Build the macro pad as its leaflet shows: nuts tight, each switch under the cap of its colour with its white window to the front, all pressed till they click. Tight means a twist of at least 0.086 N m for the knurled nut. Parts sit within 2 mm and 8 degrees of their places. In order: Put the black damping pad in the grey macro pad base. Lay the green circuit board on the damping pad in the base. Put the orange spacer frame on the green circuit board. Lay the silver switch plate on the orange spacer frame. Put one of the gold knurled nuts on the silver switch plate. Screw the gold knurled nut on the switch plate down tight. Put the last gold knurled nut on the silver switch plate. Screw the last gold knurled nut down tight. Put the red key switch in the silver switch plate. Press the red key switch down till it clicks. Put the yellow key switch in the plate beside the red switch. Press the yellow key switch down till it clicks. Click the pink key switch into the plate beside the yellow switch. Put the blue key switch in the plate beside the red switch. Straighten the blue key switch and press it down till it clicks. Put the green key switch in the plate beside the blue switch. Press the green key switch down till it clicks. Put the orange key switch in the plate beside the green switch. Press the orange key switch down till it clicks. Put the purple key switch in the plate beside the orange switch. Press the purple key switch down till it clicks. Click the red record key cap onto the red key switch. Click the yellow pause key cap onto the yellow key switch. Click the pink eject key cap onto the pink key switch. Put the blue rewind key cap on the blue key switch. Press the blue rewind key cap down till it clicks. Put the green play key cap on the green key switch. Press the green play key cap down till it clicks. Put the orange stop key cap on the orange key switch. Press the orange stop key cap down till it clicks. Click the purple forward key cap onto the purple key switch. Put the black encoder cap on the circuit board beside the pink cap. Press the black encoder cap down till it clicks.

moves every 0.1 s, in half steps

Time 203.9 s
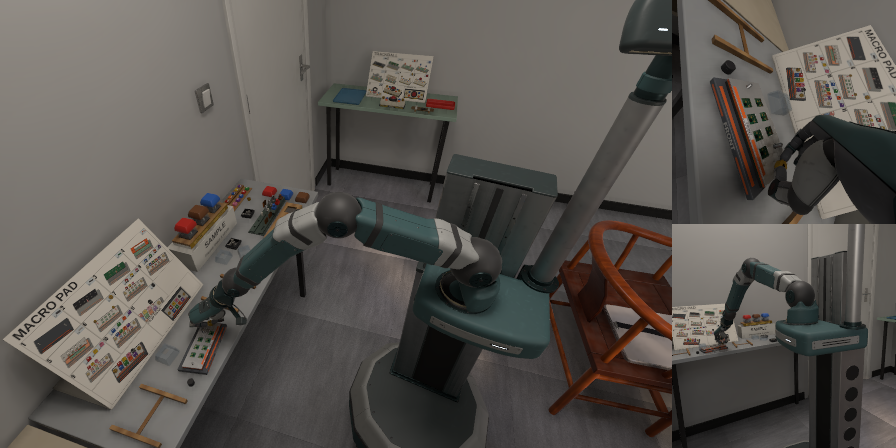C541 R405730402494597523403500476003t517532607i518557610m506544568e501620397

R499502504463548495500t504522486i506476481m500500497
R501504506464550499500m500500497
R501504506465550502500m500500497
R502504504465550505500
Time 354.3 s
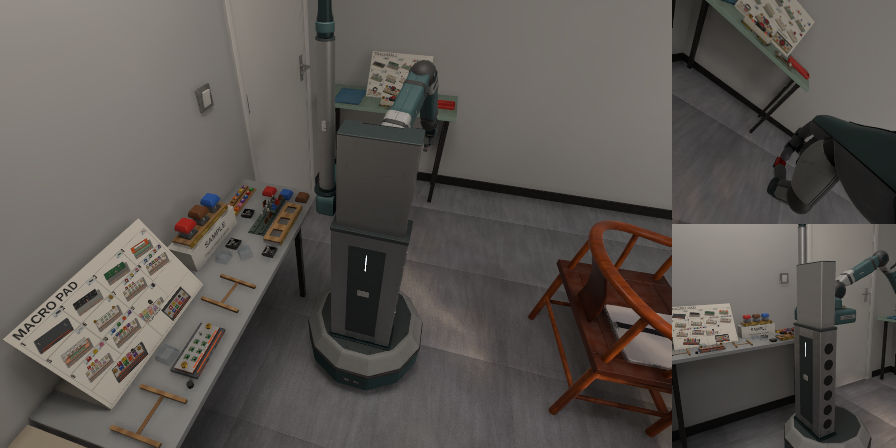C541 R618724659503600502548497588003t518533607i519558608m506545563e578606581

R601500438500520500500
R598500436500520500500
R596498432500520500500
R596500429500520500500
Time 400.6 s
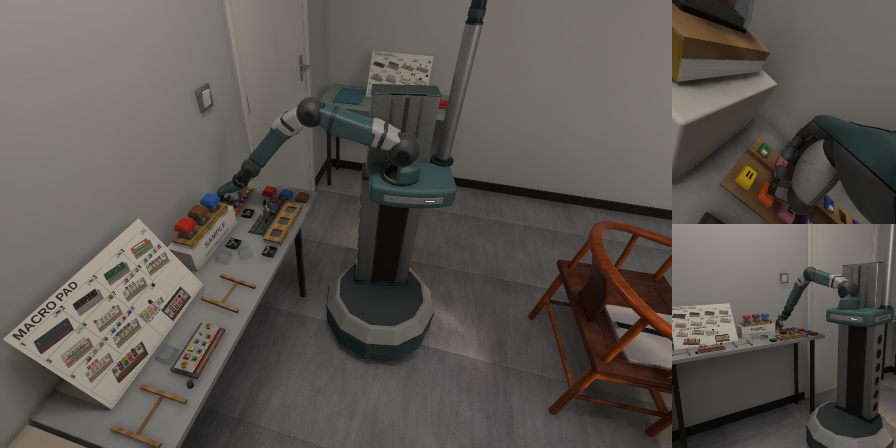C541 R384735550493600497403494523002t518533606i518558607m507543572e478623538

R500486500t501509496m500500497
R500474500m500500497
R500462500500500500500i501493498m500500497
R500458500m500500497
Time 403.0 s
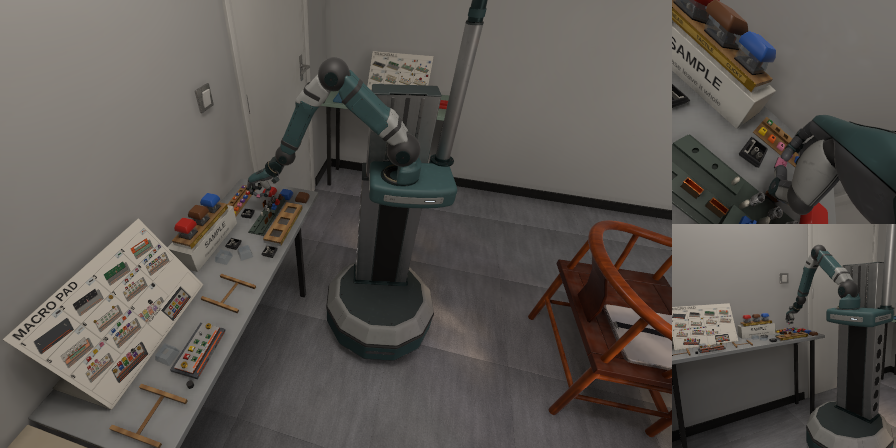C541 R420717545492600496403493525002t517533607i518557608m507544563e497592535

hold
hold
hold
hold
B501500500
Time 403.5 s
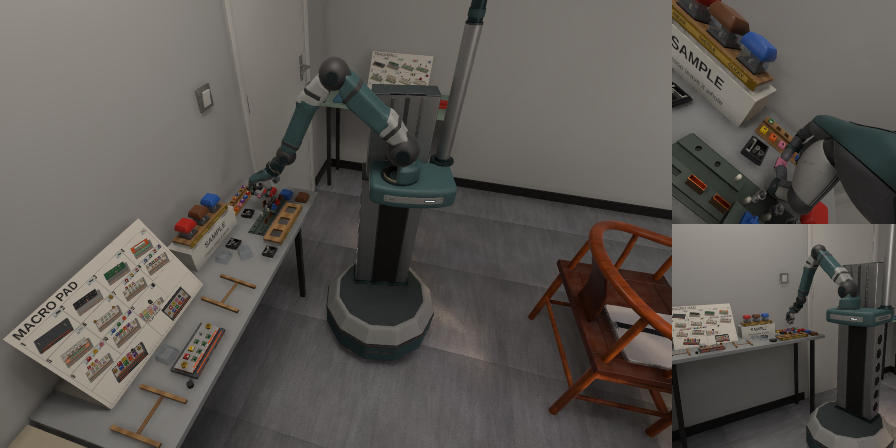C541 R421717545493600496403494525002t517533607i518557608m507544563e498591535

B506500499
B513500498
B521500497
B528500496
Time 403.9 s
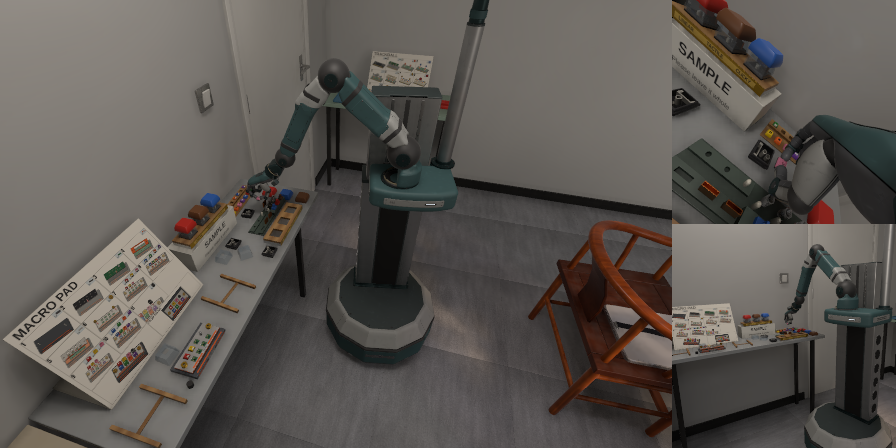C541 R420717539493600496403494525002t517533607i518557608m507544563e497591530

B535500495
B541500494
R500498500 B548500493
B553500492
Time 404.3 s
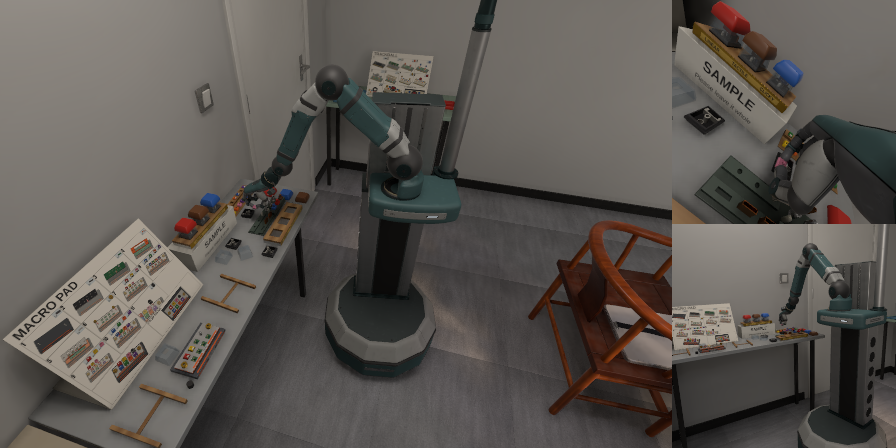C541 R419717524493600496404494527002t517533607i518557608m507544563e496591515

Ri501494497m500501500 B558499491
B563499490
B567499491
B570499492
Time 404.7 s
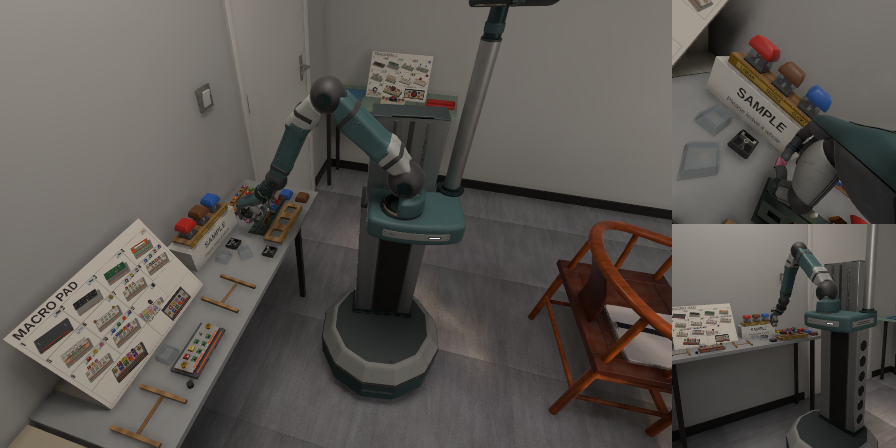C541 R417717505493600497405494529003t517534607i518558608m507545563e494591491

B573499490
B575499490
B576499490
B576499490
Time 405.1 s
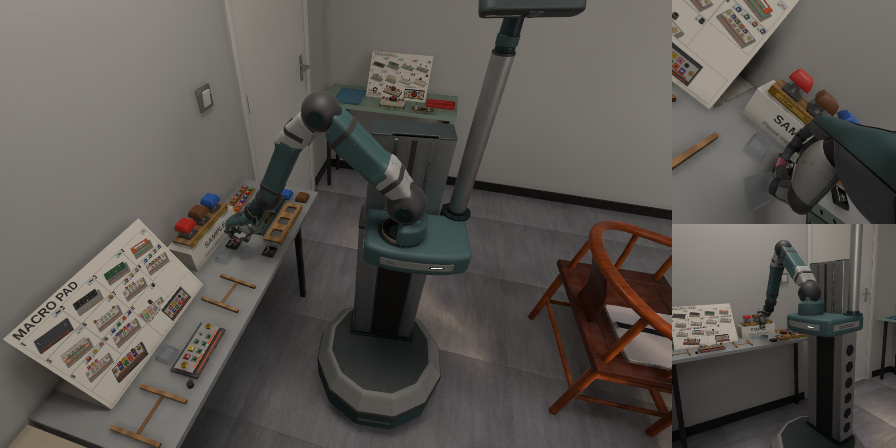C541 R413717475492600497406494532003t517534607i518558608m507545563e490591463

B576499490
B575499490
B573500491
B571500491
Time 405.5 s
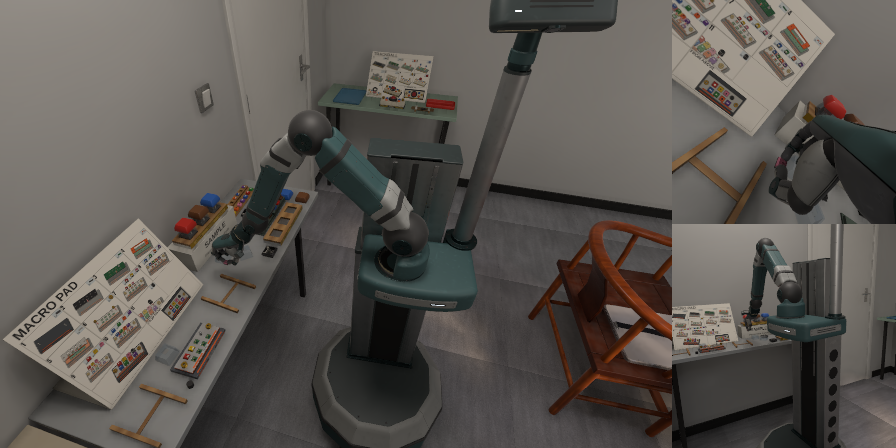C541 R408717448492600497406494535003t517534606i518558608m507545563e485591434

B568500490
B564499489
B559500491
B555500493
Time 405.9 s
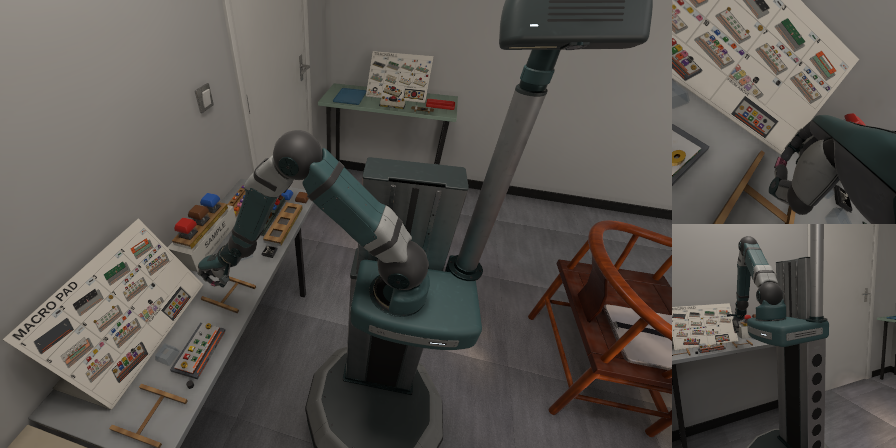C541 R404717426492600497407494537003t517534606i518558608m507545563e480591409

B549500494
B544500492
B537500494
B530500495
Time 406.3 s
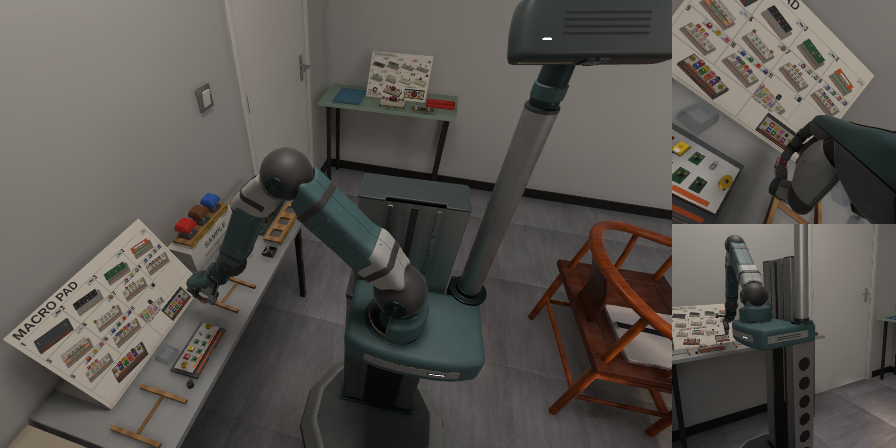C541 R401717412492600498408494539003t517534606i518558608m507545563e476591392

B523500497
B516500497
B509500499
hold
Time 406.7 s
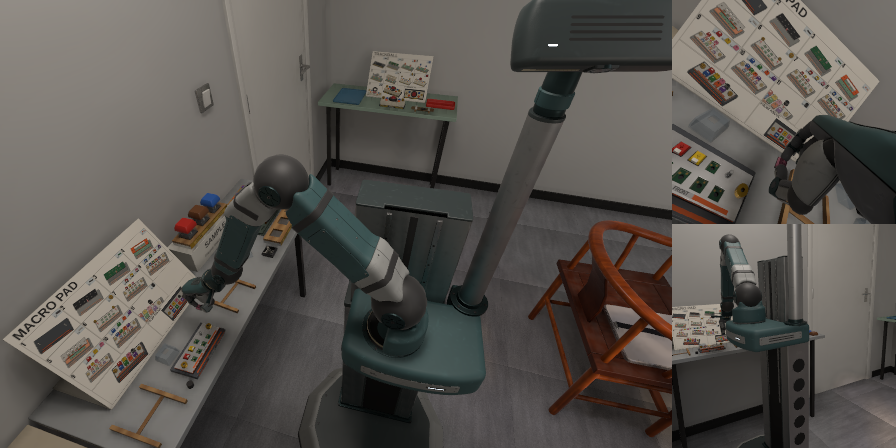C541 R400717407492600498408494539003t517534606i518558608m507545563e475591385

hold
hold
R500506484500496500500
R497514466500494497500
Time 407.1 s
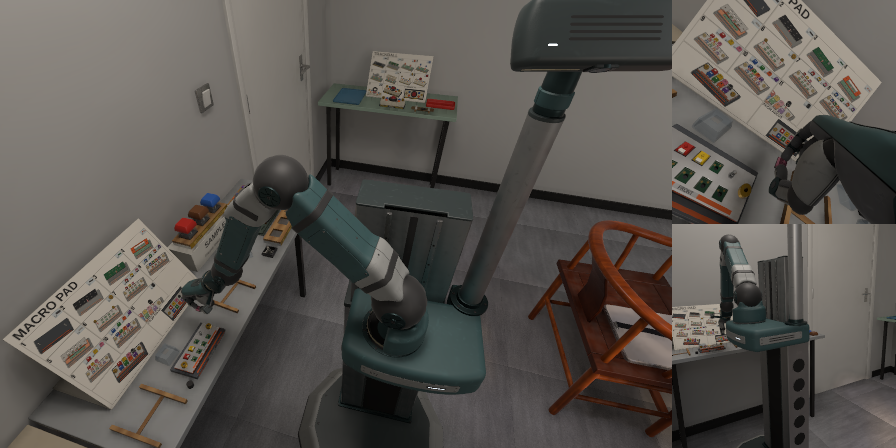C541 R400718405492600498408494538003t517534606i518558608m507545563e474591385

R497522448498490496500
R494528435498488496500
R497534432498486496500
R494536438498488496500
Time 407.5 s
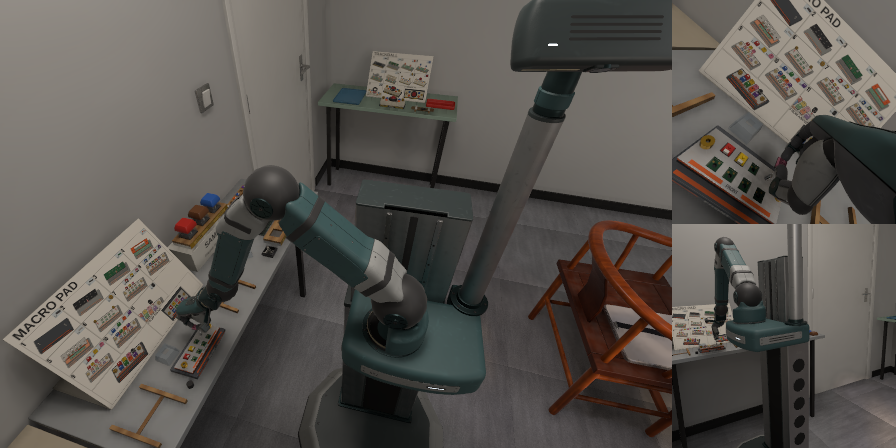C541 R399724393496600496405497530003t517534606i518558608m507545563e470594380

R496536458498492499500
R500532479
R501520493
Rt503510494
